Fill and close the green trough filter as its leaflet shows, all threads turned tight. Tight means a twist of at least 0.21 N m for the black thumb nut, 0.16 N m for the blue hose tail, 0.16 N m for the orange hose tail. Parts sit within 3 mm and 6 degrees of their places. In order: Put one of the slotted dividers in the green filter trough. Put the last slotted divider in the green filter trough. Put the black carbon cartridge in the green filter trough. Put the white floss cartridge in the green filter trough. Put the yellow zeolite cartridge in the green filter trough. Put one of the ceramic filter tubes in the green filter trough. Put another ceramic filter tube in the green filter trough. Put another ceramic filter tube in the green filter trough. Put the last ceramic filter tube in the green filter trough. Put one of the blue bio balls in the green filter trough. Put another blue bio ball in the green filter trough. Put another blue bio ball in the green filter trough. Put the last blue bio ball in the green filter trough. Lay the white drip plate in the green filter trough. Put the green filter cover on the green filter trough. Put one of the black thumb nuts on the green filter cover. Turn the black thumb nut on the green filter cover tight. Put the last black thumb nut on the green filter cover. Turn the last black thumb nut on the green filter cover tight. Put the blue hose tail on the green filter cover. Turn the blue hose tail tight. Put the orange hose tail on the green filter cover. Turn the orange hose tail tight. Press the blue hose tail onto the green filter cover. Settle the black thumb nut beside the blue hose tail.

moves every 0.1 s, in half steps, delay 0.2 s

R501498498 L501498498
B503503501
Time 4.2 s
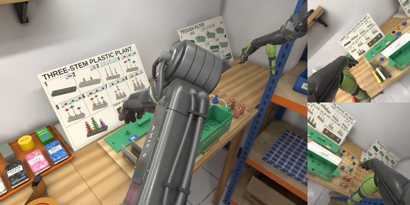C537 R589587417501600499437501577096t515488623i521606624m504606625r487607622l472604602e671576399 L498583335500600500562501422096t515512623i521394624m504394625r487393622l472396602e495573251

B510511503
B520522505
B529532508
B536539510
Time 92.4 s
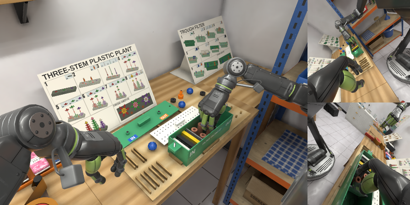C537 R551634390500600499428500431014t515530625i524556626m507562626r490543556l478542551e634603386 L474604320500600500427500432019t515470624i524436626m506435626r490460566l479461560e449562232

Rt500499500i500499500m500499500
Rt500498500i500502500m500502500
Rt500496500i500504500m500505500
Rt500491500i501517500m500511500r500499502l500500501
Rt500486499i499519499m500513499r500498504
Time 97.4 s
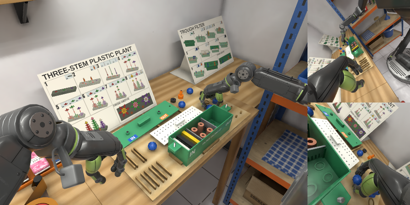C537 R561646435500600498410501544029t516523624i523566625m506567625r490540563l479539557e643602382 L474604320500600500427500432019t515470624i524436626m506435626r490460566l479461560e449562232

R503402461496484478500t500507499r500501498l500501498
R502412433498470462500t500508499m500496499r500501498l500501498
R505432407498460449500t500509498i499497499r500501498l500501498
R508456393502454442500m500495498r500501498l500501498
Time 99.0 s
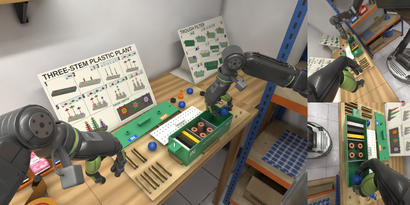C537 R564629406552585511415552498028t515523624i524565625m506566625r490542557l478542551e632592393 L474604320500600500427500432019t515470624i524436626m506435626r490460566l479461560e449562232

R501532498
R501516498
hold
hold
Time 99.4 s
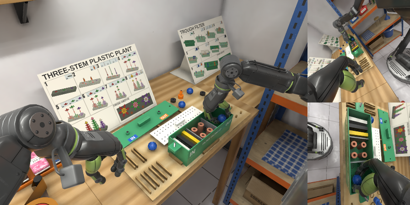C537 R564637406551585510415552497028t515523624i524565625m506566625r490542557l478542551e633595391 L474604320500600500427500432019t515470624i524436626m506435626r490460566l479461560e449562232

R503498499t499506499i499498500m500496499
Rt500502500i500499500m500499500
Rt500499500i500501500m500501500
Rt500497500i500503500m500503500
Rt500496500i500505500m500505500
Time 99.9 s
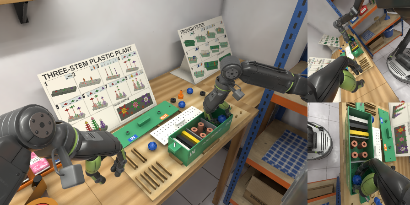C537 R564638406551585510414552497029t515522625i524566626m506567625r490542557l478542551e633595391 L474604320500600500427500432019t515470624i524436626m506435626r490460566l479461560e449562232

hold
Rt500499500i500504500m500504500r500499502l501498502
Rt500501500i500503500r500498506l500499503
Rl501497504
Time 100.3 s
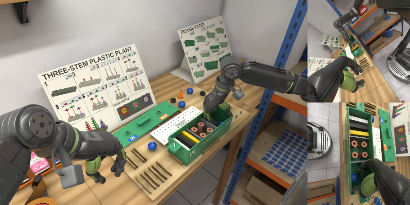C537 R564638406551585510414552497038t515518625i524570625m506572626r490542557l478542551e633595391 L474604320500600500427500432019t515470624i524436626m506435626r490460566l479461560e449562232

Rl500499505
R501492498t500501500r500500502
R501468498r500500502l500501503
R497438501r500500502l500500502
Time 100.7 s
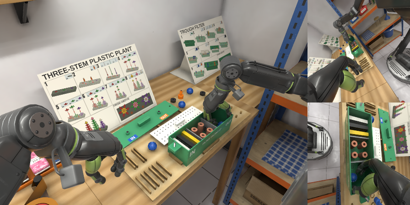C537 R564637406551585510415552497039t515519625i524573626m506573625r490540562l479539557e633595391 L474604320500600500427500432019t515470624i524436626m506435626r490460566l479461560e449562232

R488416514500512504500r500500502
R472412530500530513500r500500502e472472523
R452454556501554523500e474480518
R434508576502572530500l501500500e472506505
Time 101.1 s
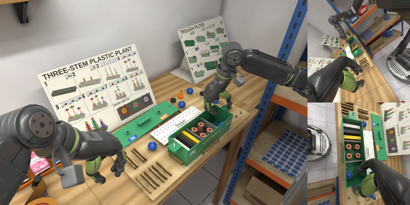C537 R562624408549587507413549503038t515520625i524573626m506574625r490540565l478539559e631592393 L474604320500600500427500432019t515470624i524436626m506435626r490460566l479461560e449562232

R427540585508580536500e469530495
R426550587514582537500e462550486
R426552583520582534500
R429552577522580530500
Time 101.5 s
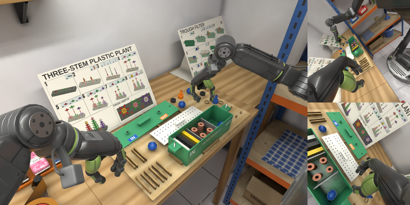C537 R547626424527596489418529550038t515520625i524573626m506574625r490540566l479539559e624592395 L474604321500600500427500432019t515470624i524436626m506435626r490460566l479461560e449562232

R439544563523566524500
R452534547521550516500
R473520524513528509500
R492508507507510504500
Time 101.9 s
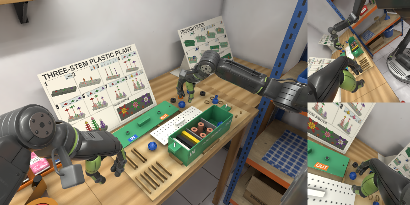C537 R532636439503600495452506588038t515520625i524573626m506574625r490540566l479539559e613602392 L474604320500600500427500432019t515470624i524436626m506435626r490460566l479461560e449562232

hold
hold
hold
hold
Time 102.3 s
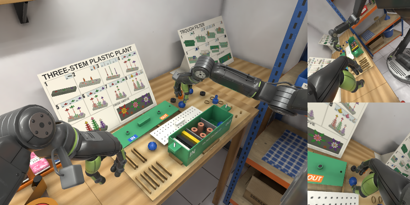C537 R529638441500600499460501592038t515520625i524573626m506574625r490540566l479539559e609604391 L474604320500600500427500432019t515470624i524436626m506435626r490460566l479461560e449562231

hold
R502500501
hold
hold
hold
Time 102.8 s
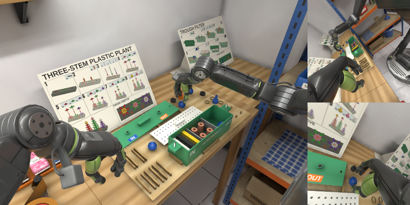C537 R529638442500600499460501591038t515520625i524573626m506574625r490540566l479539559e609604391 L474604320500600500427500432019t515470624i524436626m506435626r490460566l479461560e449562232

R503490499500482500500t500496500i500504500m500504500
R502484501500462500500
R504492505500454500500
R504504502499456502500
R504506502499472502500
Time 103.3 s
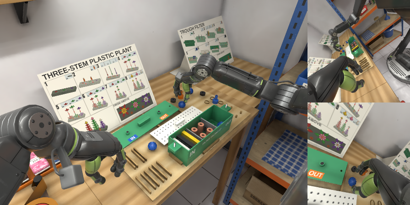C537 R529637442501600499448501585044t515518625i524576626m506576625r490540566l479539559e612603391 L474604320500600500427500432019t515470624i524436626m506435626r490460566l479461560e449562232

hold
hold
hold
hold
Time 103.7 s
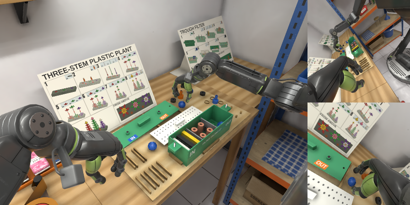C537 R530638443500600499431501572046t515516625i524577626m506577625r490540566l479539559e614602392 L474604320500600500427500432019t515470624i524436626m506435626r490460566l479461560e449562232

hold
R502498496
hold
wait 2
R501520498
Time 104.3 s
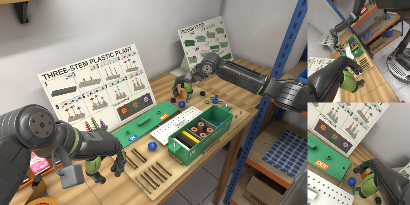C537 R530638442500600499431501572046t515516625i524577626m506577625r490540566l479539559e614602392 L474604320500600500427500432019t515470624i524436626m506435626r490460566l479461560e449562232

R501542498
R501546498
R501532498
R501516498
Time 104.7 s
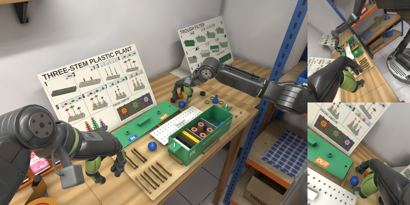C537 R530644442500600499431501572046t515516625i524577626m506577625r490540566l479539559e614603391 L474604320500600500427500432019t515470624i524436626m506435626r490460566l479461560e449562232

R501504498
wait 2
Rt500507500i500495500m500495500
hold
Ri500494500m500495500
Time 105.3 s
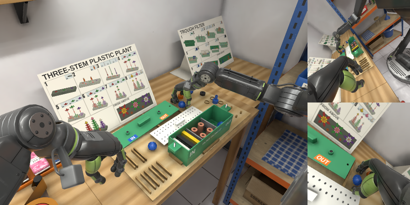C537 R530647442500600499431501572046t515516625i524577626m506577625r490540566l479539559e614605390 L474604320500600500427500432019t515470624i524436626m506435626r490460566l479461560e449562232

Rt500505500i500494500m500495500
Rt500505500i500494500m500495500
Ri500494500m500495500
Rt500502499i500499499m500499499
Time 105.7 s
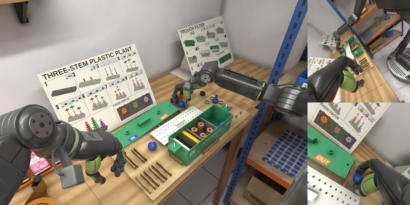C537 R529647442500600499431501572032t515524625i524570626m506571625r490540566l479539559e614605390 L474604320500600500427500432019t515470624i524436626m506435626r490460566l479461560e449562232

Rt500507498i499498499m500498499r500500499l500500499
Rt501511497i499497499m500496498r500500497l500500497
Rt501510498i499496499
R505484496498494499500t501508498i499495499r500500497
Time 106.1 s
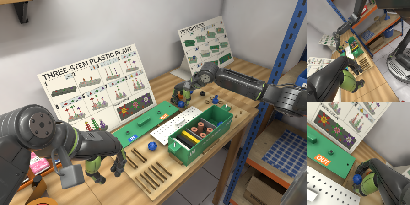C537 R529647442500600499431501572029t515525625i524568625m506570625r490540566l479539559e614605390 L474604320500600500427500432019t515470624i524436626m506435626r490460566l479461560e449562232

R509458491496484498500r500500497l501501498
R517444484494466494500l501501498
R528450474490442490500r500500497l501501498
R532458465487424486500r500500497l500500498
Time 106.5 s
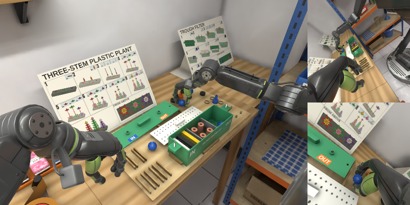C537 R530643442501600498427502568028t515525624i524568625m506569625r490540562l479539556e615603391 L474604320500600500427500432019t515470624i524436626m506435626r490460566l479461560e449562232

R534464462488418484500
R535468460492418482500i500496499r499501497l500500498
R534468457494418481500
R534468457497418480500
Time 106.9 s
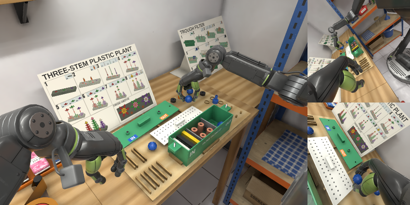C537 R537634435513599494404514525028t515525624i523568625m506569625r491540559l479540553e617596395 L474604320500600500427500432019t515470624i524436626m506435626r490460566l479461560e449562232

R535468455500418479500r500501499l500501499
R537468456502418480500
R537468456506418480500
R540468456509418482500r500502499e505466512
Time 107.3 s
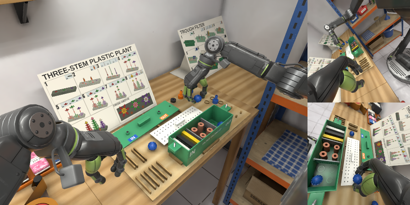C537 R545628427528596505410528466028t515525624i524568625m506569625r490541557l479541552e615590398 L474604320500600500427500432019t515470624i524436626m506435626r490460566l479461560e449562232

R540468456511418483500e522448514
R542472457514418487500e530446512
R544484456516420488500e536456506
R539506462514432491500e530484498
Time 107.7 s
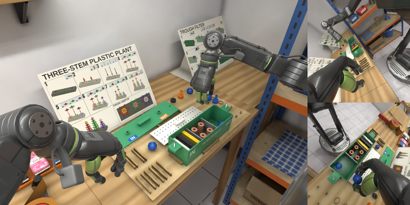C537 R553621419529591530449541424028t515525624i524568625m506569625r490543556l478541551e617583400 L474604320500600500427500432019t515470624i524436626m506435626r490460566l479461560e449562232

R528534474509452496500e526506494
R516540483504472497500e514512494
R508522493
hold
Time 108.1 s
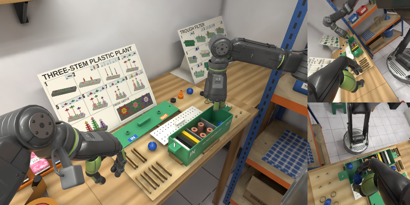C537 R560622412513586550492551414028t515525624i524568625m506569625r490543556l478541551e624579400 L474604320500600500427500432019t515470624i524436626m506435626r490460566l479461560e449562232

hold
hold
R497508496508502493500
R495524497515504485500
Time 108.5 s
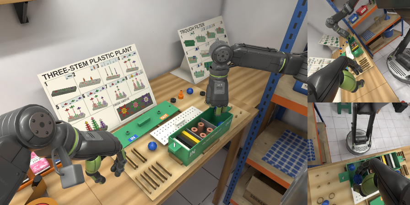C537 R561625412512585551497551414028t515525624i524568625m506569625r490543556l478541551e625579399 L474604320500600500427500432019t515470624i524436626m506435626r490460566l479461560e449562232

R495538497509504487500
R499544497503502495500
R504542497
R504532497
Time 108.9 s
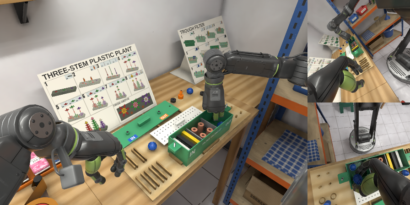C537 R560631412519581556499557418028t515525624i524568625m506569625r490543556l478541551e621582400 L474604320500600500427500432019t515470624i524436626m506435626r490460566l479461560e449562232

R501518498
hold
hold
R501498498
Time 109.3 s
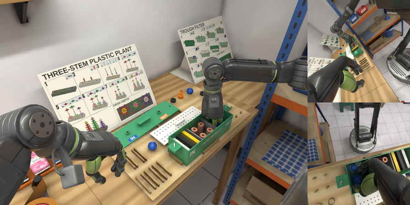C537 R560637411519581556499557418028t515525624i524567625m507569625r490543556l478541551e621584399 L474604320500600500427500432019t515470624i524436626m506435626r490460566l479461560e449562232

Rt500506499i499497499m500497499
Rt500502500i500499500m500499500
R501496498t500499500i500501500m500501500
Rt500497500i500503500m500503500
Rt500497500i500504500m500504500
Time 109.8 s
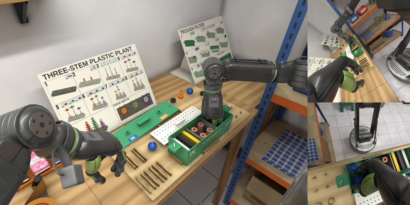C537 R560638411519581556499557418029t515524624i524568625m507569625r490543556l478541551e621584399 L474604320500600500427500432019t515470624i524436626m506435626r490460566l479461560e449562232

hold
hold
hold
Rm500502500
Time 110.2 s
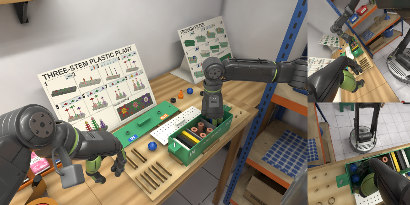C537 R560637412519581556499557418035t515522624i524572625m507572625r490543556l478541551e621584399 L474604320500600500427500432019t515470624i524436626m506435626r490460566l479461560e449562232

Rm500503500
R500494496
R500472496
R496448495
R479430489495498502500i500501500m499500500r500499502l500499502e480468512
R456426476486496504500t500499500m500499500r500498504l500499503e458450518
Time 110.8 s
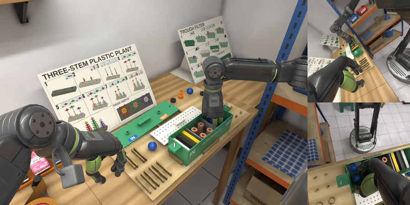C537 R560635411519581556499557418037t515521624i524572625m507574625r490543556l478541551e621583399 L474604321500600500427500432019t515470624i524436626m506435626r490460566l479461560e449562232

R427444463479496505500r500497505e430460517
R404470450474494506500m500499500r500499506l501499505e412492507
R393488445468492508500e401508499
R390492443467492510500r500500503l501499504
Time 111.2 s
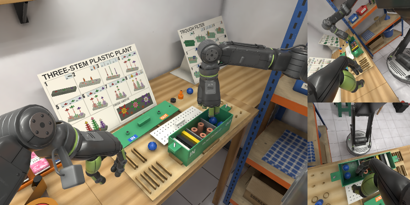C537 R551622407516586549500549413038t515521624i524573625m507574625r490541559l478540554e613576402 L474604320500600500427500432019t515470624i524436626m506435626r490460566l479461560e449562232

R392494444468494508500r500500502l500500502
R392496444468494508500r500500502l500500502
R392500444467494510500r500500502
R395510446470494509500
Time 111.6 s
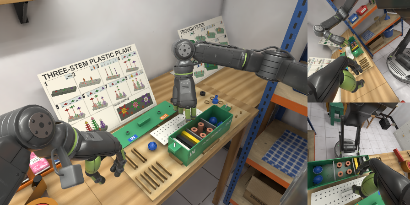C537 R527620394509596528503528404038t515521624i524573625m506574625r490541564l479539558e591578400 L474604320500600500427500432019t515470624i524436626m506435626r490460566l479461560e449562232

R408538452473496508500
R426566460478496506500
R456574476486498504500
R482564491e475518475
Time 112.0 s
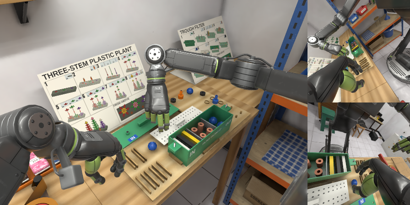C537 R504624382503600505506505400038t515521624i524573625m506574625r490541566l479539560e570581392 L474604320500600500427500432019t515470624i524436626m506435626r490460566l479461560e449562232

R500538500
R504512500501500503500
hold
hold
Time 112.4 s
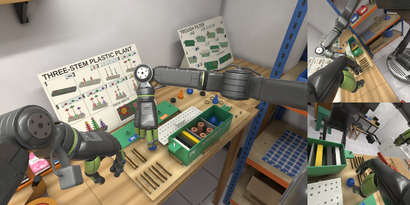C537 R497637378502600499506499400038t515521624i524573625m506574625r490541566l479539560e563585386 L474604320500600500427501432019t515470624i524436626m506435626r490460566l479461560e449562232

hold
hold
hold
hold
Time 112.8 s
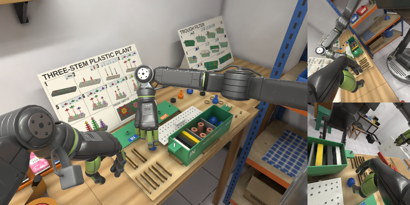C537 R497637378501600499506499400038t515521624i524573625m506574625r490541566l479539560e563586386 L474604320500600500427501432019t515470624i524436626m506435626r490460566l479461560e449562231

hold
R505520503t500496500i500504500m500504500
R506544506499500502500
R506548506
R504534502
R503516499
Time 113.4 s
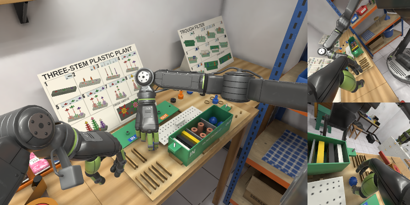C537 R498642379501600499506499400043t515518624i524576625m506576625r490541566l479539560e563588385 L474604320500600500427501432019t515470624i524436626m506435626r490460566l479461560e449562231

hold
hold
Rt500506500i500495500m500495500
hold
Rt500506500i500495500m500495500
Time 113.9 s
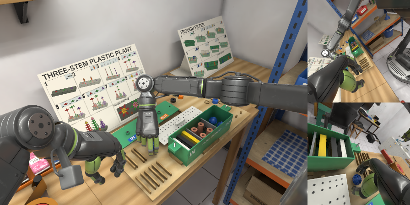C537 R498647379501600499506499400045t515517624i524577625m506578625r490541566l479539560e563589384 L474604320500600500427501432019t515470624i524436626m506435626r490460566l479461560e449562231

Rt500504500i500495500m500495500
Rt500504500i500495500m500495500
Rt500504500i500495500m500495500
Rt500499500i499495500m500499500
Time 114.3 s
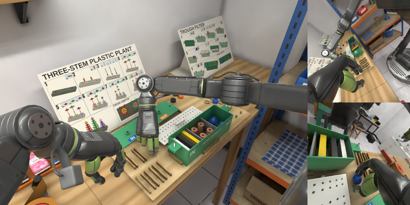C537 R498647379501600499506499400033t515523624i524571625m506571625r490541566l479539560e563589384 L474604320500600500427501432019t515470624i524436626m506435626r490460566l479461560e449562231

Rt500504499i499499499m500499499
Rt501509498i499498499m500497499r500500497l500500497
Rl501500497
R503494499t501506499r500500497
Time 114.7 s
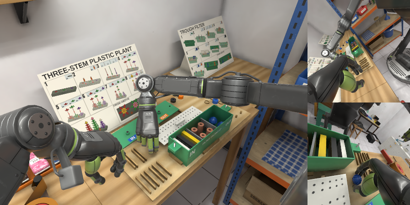C537 R498647379501600499506499400030t515523625i524567626m506569625r490541566l479539560e563589384 L474604320500600500427501432019t515470624i524436626m506435626r490460566l479461560e449562231

R503468499t500505499r500500497l501500498
R508438502l500500498
R527416512496510500500t500506499r500500497l500500498
R552410526489522499500e567478548
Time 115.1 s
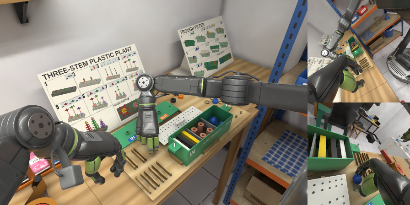C537 R498644379501600499506499400029t515525624i524568625m506569625r490540563l479539557e563589384 L474604320500600500427501432019t515470624i524436626m506435626r490460566l479461560e449562232

R582426542484534500500m500496499r500501498l500501498
R602448551480544503500t500507498i500496499r499501498
R615466557478548504500t500508498l500501498
R615472557478548504500m500495498r500501498l500501498
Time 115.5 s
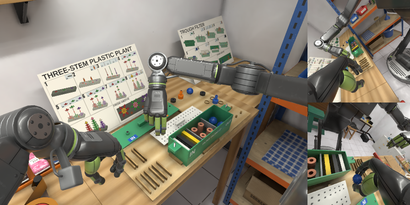C537 R507627384500600493492493401029t515525624i524568625m506569625r491541560l479540554e577585394 L474604320501600500427501432019t515470624i524436626m506435626r490460566l479461560e449562232

R613474556478550506500r500501498e646500508
R614476555481550510500
R616486555483550511500
R609502550483546511500r500501499l500501499
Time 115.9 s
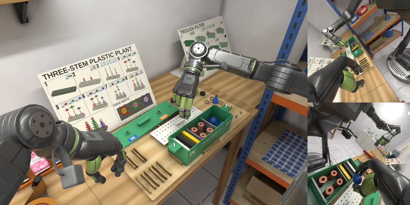C537 R531621396491597479458477412028t515525624i524568625m507569625r490542557l478541552e609588399 L474604320500600500427501432019t515470624i524436626m506435626r490460566l479461560e449562231

R580524536486532509500
R546540520493518505500
R517530507
R502510501500502500500
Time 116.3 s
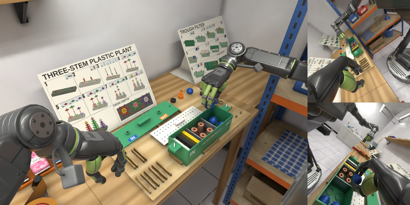C537 R552621406475593473435463434028t515525624i524568625m507569625r490543556l478542551e636586394 L474604320500600500427500432019t515470624i524436626m506435626r490460566l479461560e449562232

hold
hold
hold
hold
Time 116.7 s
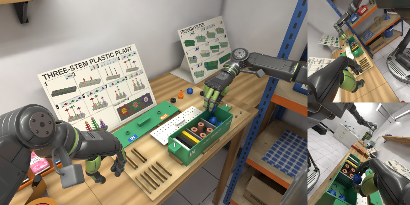C537 R554625408473592472433462437028t515525624i524568625m507569625r490543556l478542551e638587393 L474604321500600500427500432019t515470624i524436626m506435626r490460566l479461560e449562232

hold
R500498496
hold
hold
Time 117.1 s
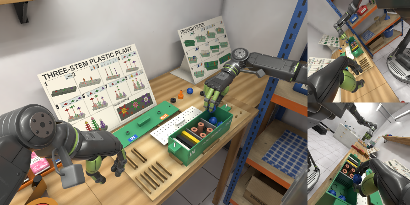C537 R554625408474592472433462437028t515525624i524568625m507569625r490543556l478542551e638587393 L474604320500600500427500432019t515470624i524436626m506435626r490460566l479461560e449562232

hold
R500512496496500503500
R499528493493502505500
R499538493e495512497
R500538496
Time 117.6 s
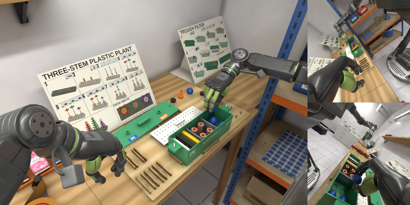C537 R554626407473592471433461437028t515525624i524568625m507569625r490543556l478542551e638587392 L474604320500600500427500432019t515470624i524436626m506435626r490460566l479461560e449562232

R500532496
R502526496
R501514498
hold
